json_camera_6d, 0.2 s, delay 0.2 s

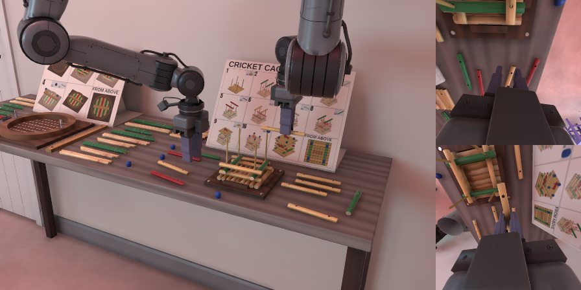R 185 -44 1073, -1 92 38, 43 -34 83, 12. L -72 28 1110, -1 93 38, -59 30 -75, 28. Base. Camera 501, 1 -93 -38
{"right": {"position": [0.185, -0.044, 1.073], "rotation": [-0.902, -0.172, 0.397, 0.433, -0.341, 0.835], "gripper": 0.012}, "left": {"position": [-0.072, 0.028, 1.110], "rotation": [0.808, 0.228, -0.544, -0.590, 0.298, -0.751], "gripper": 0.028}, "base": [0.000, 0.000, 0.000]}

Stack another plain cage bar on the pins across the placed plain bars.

{"right": {"position": [0.113, -0.063, 1.071], "rotation": [-0.896, -0.175, 0.408, 0.444, -0.332, 0.832], "gripper": 0.000}, "left": {"position": [-0.125, 0.035, 1.141], "rotation": [0.768, 0.245, -0.592, -0.640, 0.283, -0.714], "gripper": 0.028}, "base": [0.000, 0.000, 0.000]}
